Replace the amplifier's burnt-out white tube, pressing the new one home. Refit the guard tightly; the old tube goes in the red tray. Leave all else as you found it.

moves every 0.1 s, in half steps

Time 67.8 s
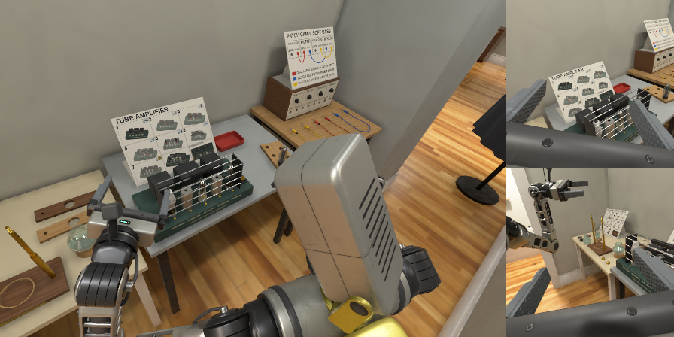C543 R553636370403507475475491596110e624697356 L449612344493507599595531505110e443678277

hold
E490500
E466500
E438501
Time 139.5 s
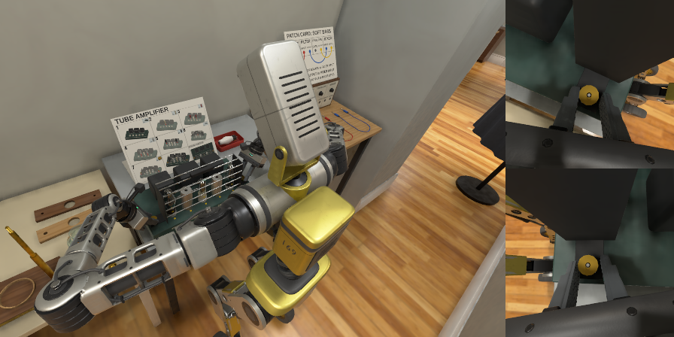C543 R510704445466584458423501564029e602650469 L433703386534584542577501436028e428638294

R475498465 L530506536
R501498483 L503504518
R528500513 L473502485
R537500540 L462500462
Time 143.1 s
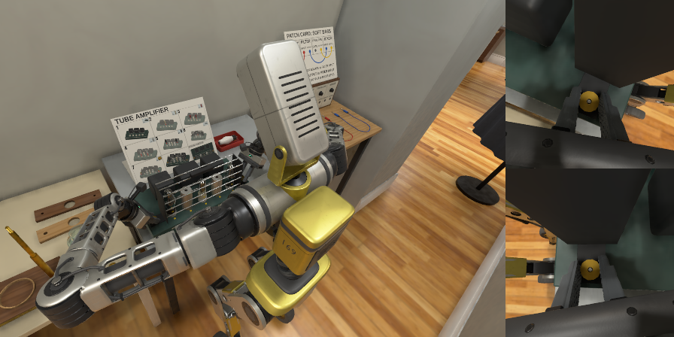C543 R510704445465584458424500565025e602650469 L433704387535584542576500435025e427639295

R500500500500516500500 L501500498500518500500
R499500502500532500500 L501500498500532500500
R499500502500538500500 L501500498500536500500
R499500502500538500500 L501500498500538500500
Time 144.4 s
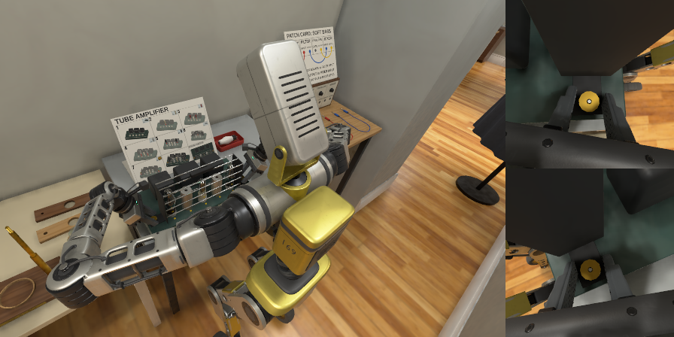C543 R510704446451584477458500591035e608648466 L434704386550584522541500409035e424644305

R503488503 L497490497
R508474506500500500507 L491476495500498500507
R515458513500494500500 L483458489500492500500
R520448523500484500515 L476446482500486500515
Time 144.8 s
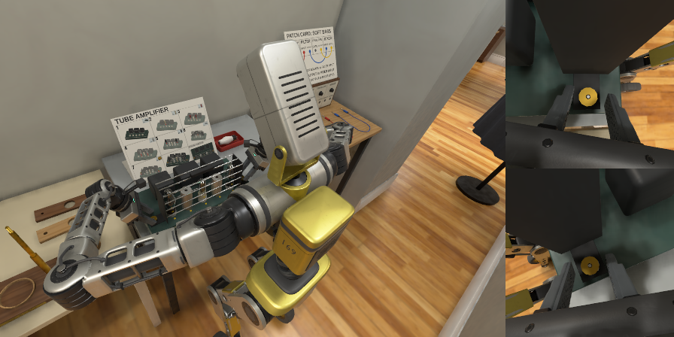C543 R512698447451584477457500590042e610646466 L432699385549584524544500410042e424642303

R527440533500474500500 L465438476500476500500
R533436541500466500515 L459434471500466500515
R535434543498462499500 L456432468500462500500
R533436541498462499508 L458436469500464500508
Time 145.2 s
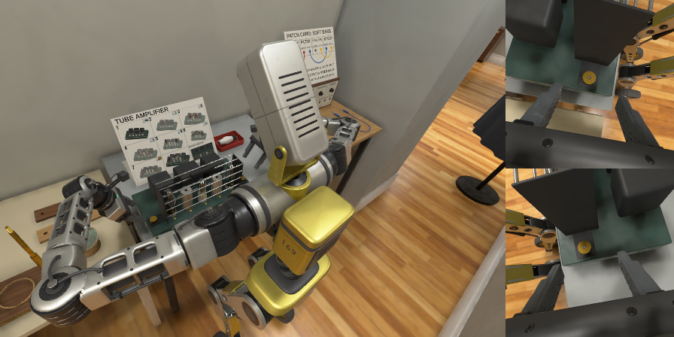C543 R519684456458584466437500578072e613640466 L423684378542584534564500423072e428634293

R528448535500468500500 L465448476500470500500
R520462525500476500500 L475462484501478498500
R510480513500488500500 L487480491501488498500
R502494504 L494494498500496500500
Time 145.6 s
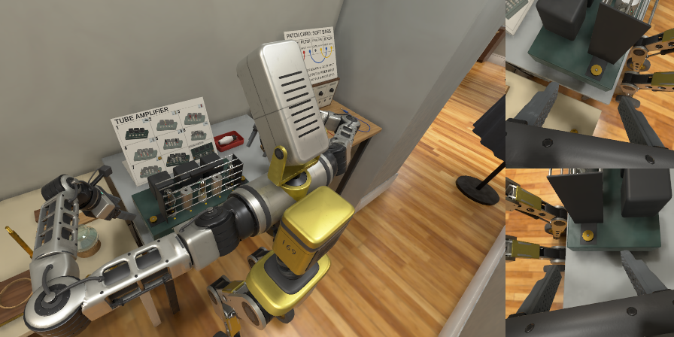C543 R523675461464584459424500565080e612638467 L417676374536584542576500435080e431630288

hold
L500500500
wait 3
R499502502
hold
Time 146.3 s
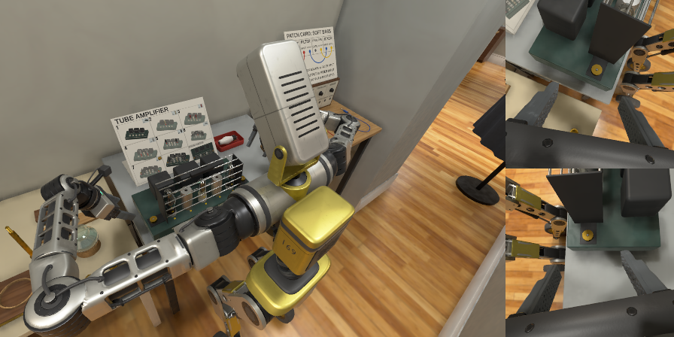C543 R523676461464584459424500565080e612638467 L417676374535584542576500435080e431630288

hold
hold
hold
hold
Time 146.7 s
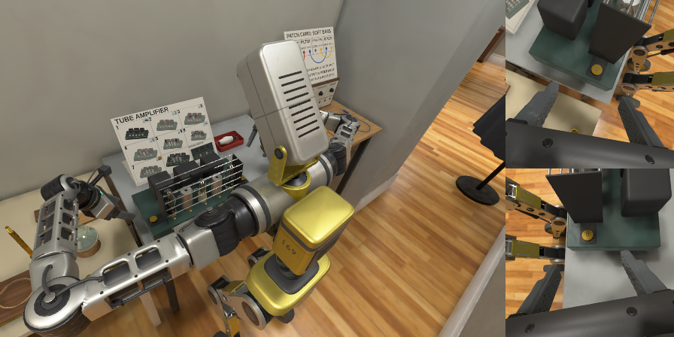C543 R523676461464584459424500565080e612638467 L417676374535584541576500435080e431630288

hold
hold
hold
hold
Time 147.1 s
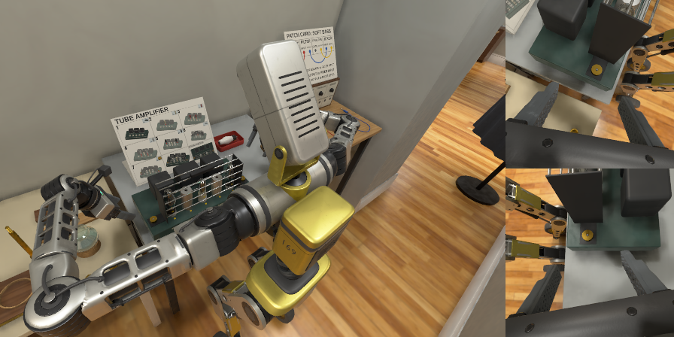C543 R523676461464584459424500565080e612638467 L417676374535584541576500435080e431630288

done
